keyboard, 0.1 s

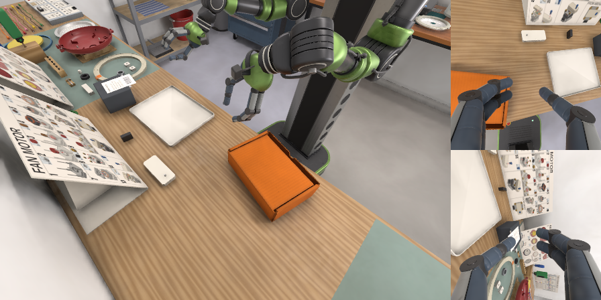R -201 402 744, -78 25 -58, -20 -97 -14, 33, tips 0 -25 145, 12 25 146, -12 24 146. L 24 383 420, -44 89 -9, -51 -17 84, 43, tips 0 30 145, 12 -29 147, -12 -29 147. Base. Camera 1391, 1 80 59, 100 -1 0

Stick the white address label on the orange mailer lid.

B 4 -22 0.0
